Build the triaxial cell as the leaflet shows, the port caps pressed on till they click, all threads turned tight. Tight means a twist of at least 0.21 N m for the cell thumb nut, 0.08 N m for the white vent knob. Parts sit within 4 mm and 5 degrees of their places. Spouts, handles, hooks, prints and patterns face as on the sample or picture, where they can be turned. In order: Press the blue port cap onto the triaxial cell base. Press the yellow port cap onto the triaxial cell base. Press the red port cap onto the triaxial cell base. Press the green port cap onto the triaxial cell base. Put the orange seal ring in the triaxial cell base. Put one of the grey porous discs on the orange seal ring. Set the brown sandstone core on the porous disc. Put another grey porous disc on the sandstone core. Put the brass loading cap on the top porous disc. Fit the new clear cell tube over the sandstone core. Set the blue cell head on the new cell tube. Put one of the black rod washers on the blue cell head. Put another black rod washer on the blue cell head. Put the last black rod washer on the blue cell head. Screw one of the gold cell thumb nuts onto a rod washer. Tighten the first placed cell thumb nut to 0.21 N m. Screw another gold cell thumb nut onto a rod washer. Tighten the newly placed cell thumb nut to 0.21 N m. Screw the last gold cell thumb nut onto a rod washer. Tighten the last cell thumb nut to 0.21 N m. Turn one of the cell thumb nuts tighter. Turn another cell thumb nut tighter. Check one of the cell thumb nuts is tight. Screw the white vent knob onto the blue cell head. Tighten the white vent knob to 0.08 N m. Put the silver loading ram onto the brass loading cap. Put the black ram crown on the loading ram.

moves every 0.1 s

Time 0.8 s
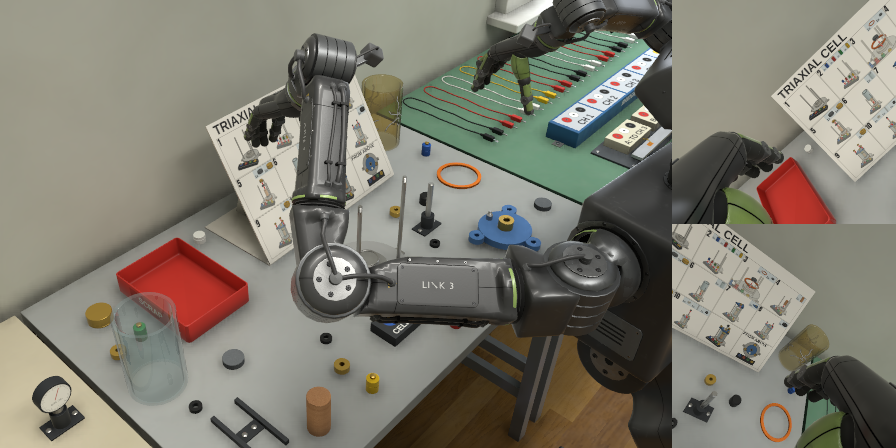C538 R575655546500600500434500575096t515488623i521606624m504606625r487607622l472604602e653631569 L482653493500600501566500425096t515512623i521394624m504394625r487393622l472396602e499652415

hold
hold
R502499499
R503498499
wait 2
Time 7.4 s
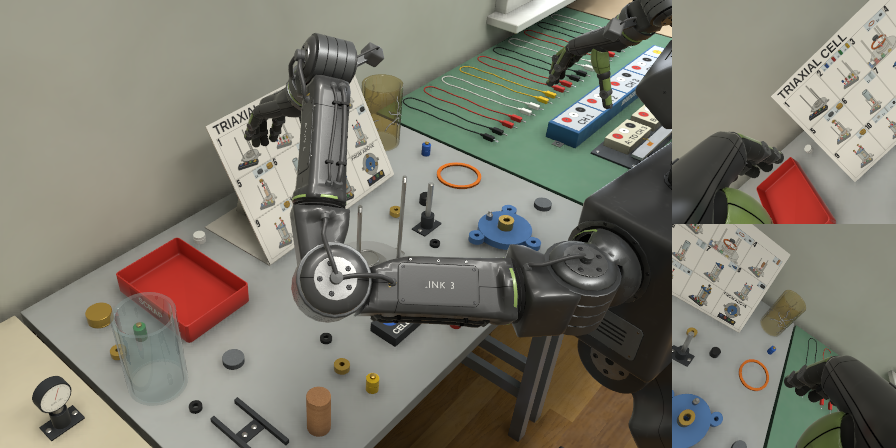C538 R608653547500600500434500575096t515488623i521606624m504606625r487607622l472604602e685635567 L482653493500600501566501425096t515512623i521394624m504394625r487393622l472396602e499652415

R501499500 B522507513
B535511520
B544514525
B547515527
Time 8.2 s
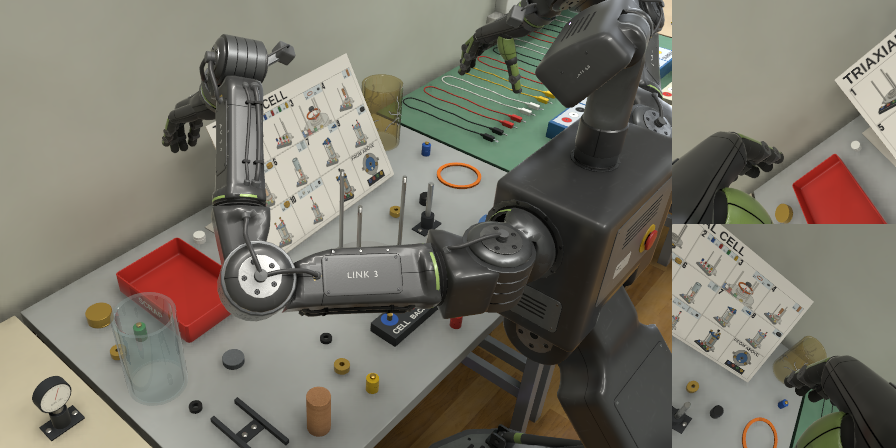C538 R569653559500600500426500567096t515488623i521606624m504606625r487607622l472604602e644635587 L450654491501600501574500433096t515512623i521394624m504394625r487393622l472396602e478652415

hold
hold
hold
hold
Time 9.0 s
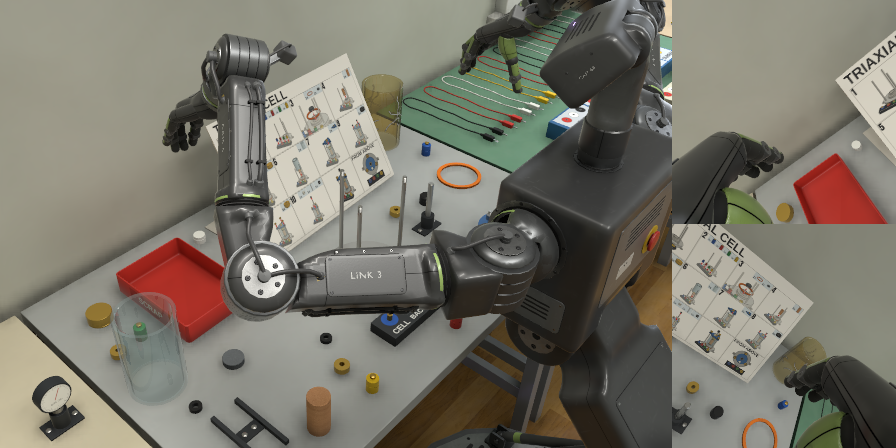C538 R570653559500600500426500567096t515488623i521606624m504606625r487607622l472604602e644635588 L451653491500600501574500433096t515512623i521394624m504394625r487393622l472396602e478652415

hold
hold
Lr500503501
Li501500500m501500500r500525500l501510505
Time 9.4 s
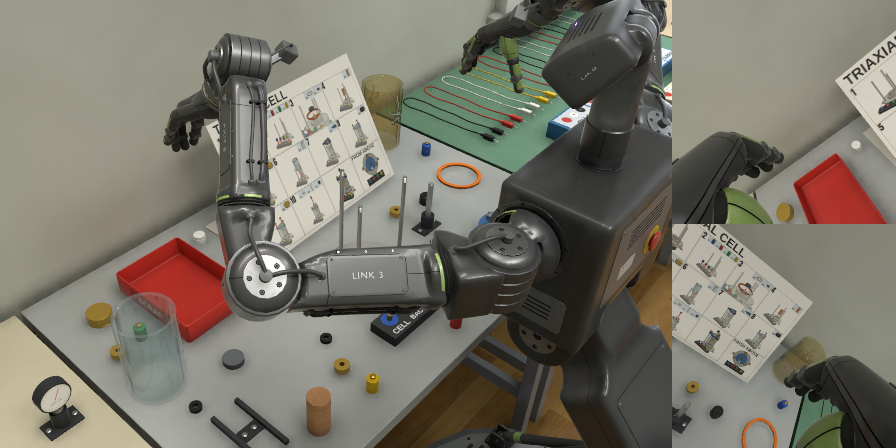C538 R571652559500600500426500567096t515488623i521606624m504606625r487607622l472604602e644635588 L451653491500600501574501433096t515512623i521394624m504394625r487394622l472396602e478652415

Li502500500m502500500r501555484l504540505
Li502500500r502559458l507562483
Lr502538446l506552457
Lr502513462l503525456
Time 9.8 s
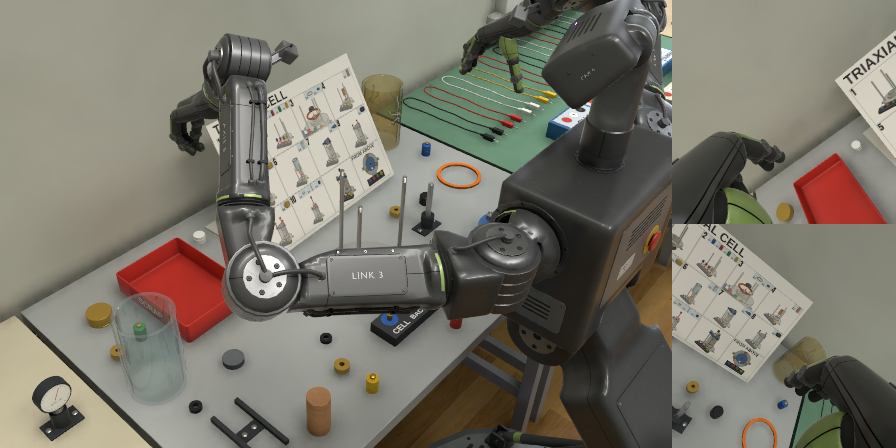C538 R571652559500600500426500567096t515488623i521606624m504606625r487607622l472604602e644635588 L452653491500600501574500433096t515512623i523394624m506394625r489459583l478458588e478652415

Ll500503473
Lr500500496l500500493
Lr500500498l501500498
Rr500498500 Ll501500498
Ri501500500m501500500r500475500l501490505 Ll501500498
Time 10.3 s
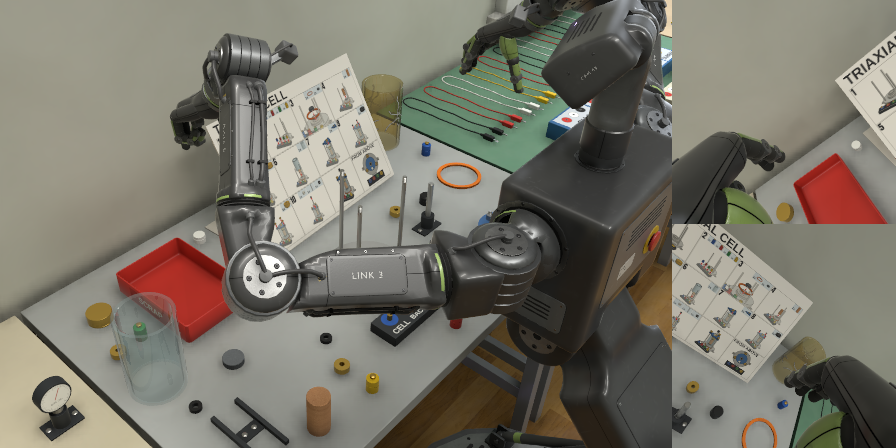C538 R571652559500600500426500567096t515488623i521606624m504606625r487606622l472604602e644635587 L452653491500600501574500433096t515512623i523394624m506394625r490460566l479462561e478652415

Ri502500500m502500500r501445484l504460505
Ri502500500r502441459l507438484 Ll500499499
Rr502462446l506448457
Rr502487462l503475456
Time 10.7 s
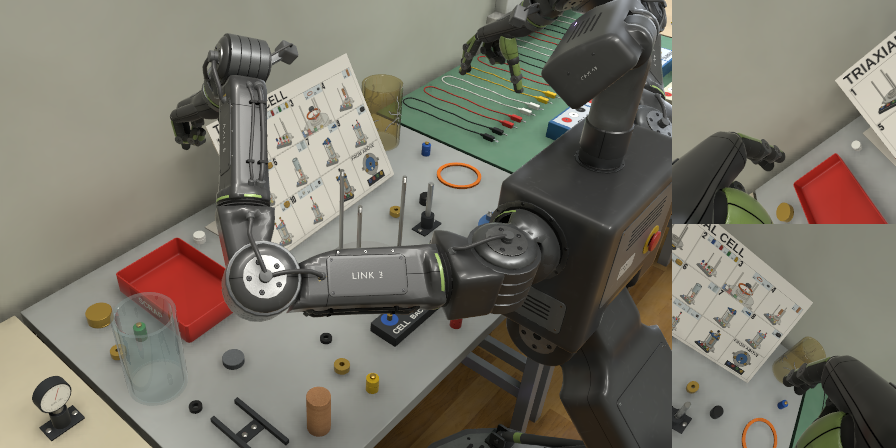C538 R571652559500600500426500567096t515488623i523606624m506606625r489542583l478542588e644635587 L452653491500600501574500433096t515512623i523394624m506394625r490460566l479461560e478652415

Rl500497475
Rr500500496l500500493
R500501501t500506501i501490501m500493500r500500498l500501495 L502500498t500494501i501509501m500507500
R499507507500501500500t500512501i501485501m500488500 L505504493t500488501i501515501m500512500
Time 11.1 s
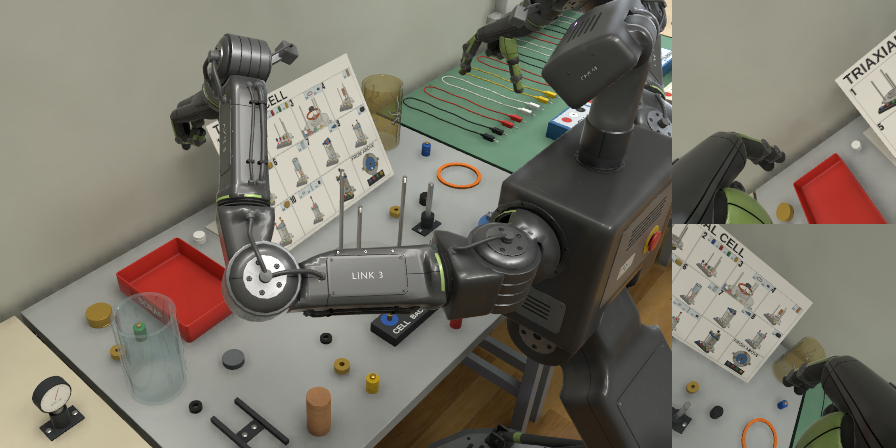C538 R570653559500600500426500567096t515489623i523603625m506605625r490540567l478538562e644635588 L452653490500600501574500433096t515511623i523397625m506395625r490460566l479461559e478652415

R498514514500502500500t500513501i500486500m500488500 L509510486t500487501i500514501m500512500
R496522522500503500500t500513500i500489500m500488500 L515519477t500487500i500511500m500512500
R494529528500504501500t500512500i500488500m500488500l501500500 L519526468t500488500i500511500m500512500
R492533533500505501500t500513500i500487500m500488500 L521529464t500487500i500511500m500512500
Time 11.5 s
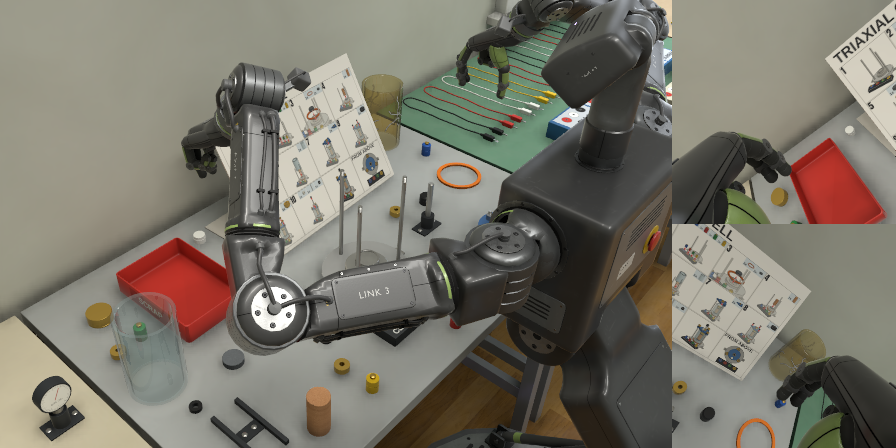C538 R568662569500600500429500570066t515506624i524585625m506589625r490540566l478539559e648642589 L457662481500600501575501433066t515494624i524414626m506412625r490460566l479461559e481657402

R492535535500505500500t500513500i500488500m500488500 L521527466t500487500i500511500m500512500
R492537537501505500500t500511500i500495500m501488500 L516520475499500500500t500489500i500511500m500512500
R491537538501505501500t500509500i500495500m501490500 L510512485t500491500i500506500m500507500
R491537538500505501500t500502500i500496500m500495500 L505505494t500498500i500504500m500505500
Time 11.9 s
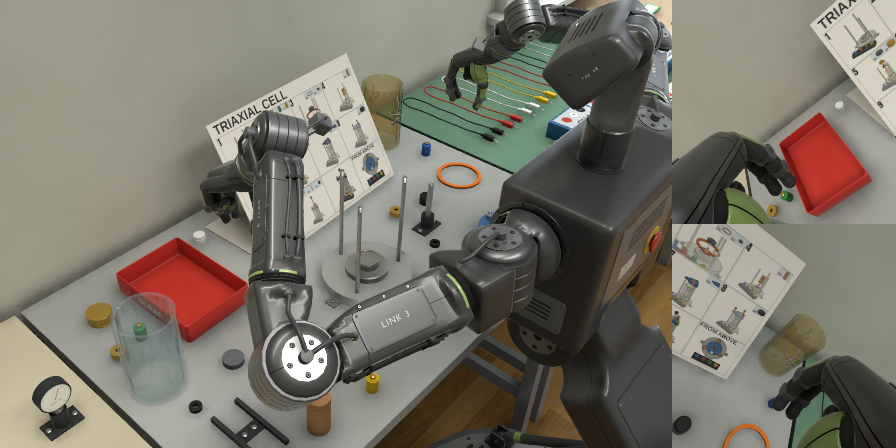C538 R563678585500600500434500575039t515520624i524574625m507574625r490540566l479539560e651651589 L464671470499600500575501433039t515480624i524428626m506426625r490460566l479461559e490659387

R491537538500506501500t500502500m500497500 Lt500498500m501503500
R491537538501506501500t500503500m500498500e500511501 L500499500t500498499i500503499
R491537538501505501500t501512498i499495499m500493498r500500498l500500498e498508501 Lt501488497i499507498m500506498r500499498l500500498
R491536537501505501500t500504499i500498499m500498499r500500499l500499500 Lt500496499i500502499m500502499r500499500l500500499
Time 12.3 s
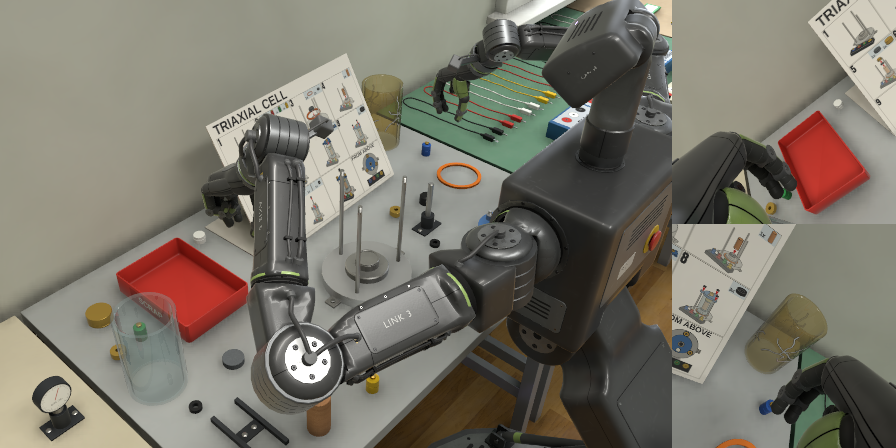C538 R559695602499600500441500580030t515524624i524570625m507569625r490540566l479539559e651656590 L464671470500600500575500433031t515476623i524431625m507430625r490460566l479461559e490659386

R491536537501505501500t500498500i500501500m500502500r500500501l500500501 Lt500492499i500504500m500505499r500500498l500500498
R490536538500506501500m500504501r500500501l500500501 Lt499505502i500496501m500497501r500500501l500500501
R490536538500506501500
R491534536501505501500
